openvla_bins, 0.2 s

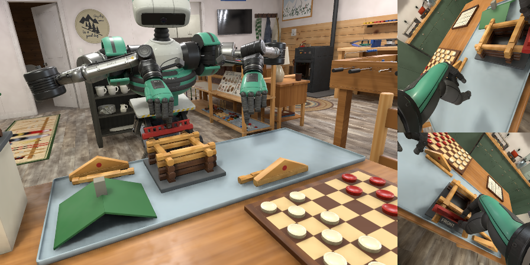R -96 -27 788, 6 95 32, 40 27 -87, 0, tips 15 36 124, 16 54 125, 6 45 62, -10 43 56, -22 42 51. L 149 -45 790, 5 95 32, 19 -32 93, 13, tips 15 -27 125, 16 -66 126, 6 -43 74, -10 -40 66, -21 -39 60. Base. Camera 340, -6 -95 -32

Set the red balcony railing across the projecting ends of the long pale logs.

129 129 130 128 128 128 1 128 128 128 128 128 128 128 128 128 128 128 128 128 128 128 128 128 128 128 128 128 35 128 128 128 128 128 128 128 128 128 128 128 128 128 128 128 128 128 128
